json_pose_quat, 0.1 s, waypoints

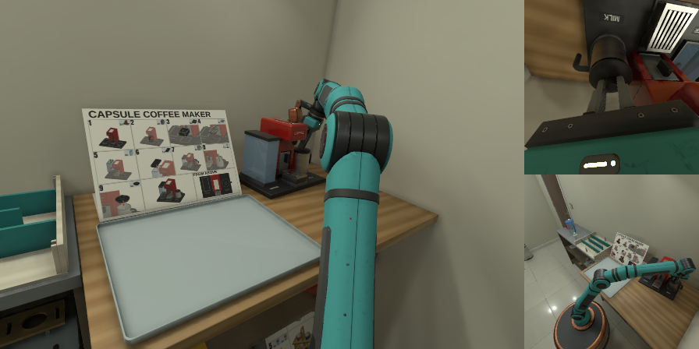R 682 -637 1000, 28 10 -96, -33 95 0, 20. Camera 28 239 1250, 66 -67 -34, -68 -73 9
{"arm": {"position": [0.682, -0.637, 1.000], "rotation": [0.147, -0.164, 0.975, 0.026], "gripper": 0.020}}

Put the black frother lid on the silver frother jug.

{"arm": {"position": [0.682, -0.638, 0.994], "rotation": [0.147, -0.171, 0.974, 0.026], "gripper": 0.000}}
